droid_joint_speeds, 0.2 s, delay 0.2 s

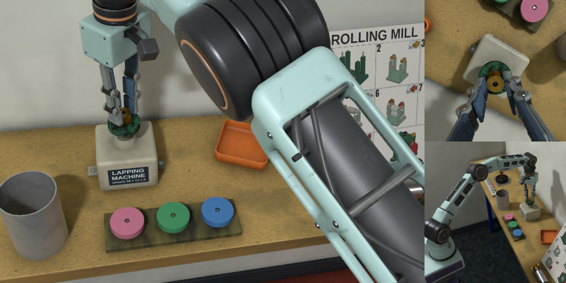R joints -22 59 -26 51 23 74 149, 681 134 162, 1 0 -100, -55 84 0, 27. Torso joints 429. Base. Camera 79 267 697, 63 -33 -71, -39 -92 8

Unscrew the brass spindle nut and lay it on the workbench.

[0.12, -0.04, 0.28, 0.00, -0.24, -0.04, -1.43, 0.89, 0.000, 0.000, 0.000, 0.00]
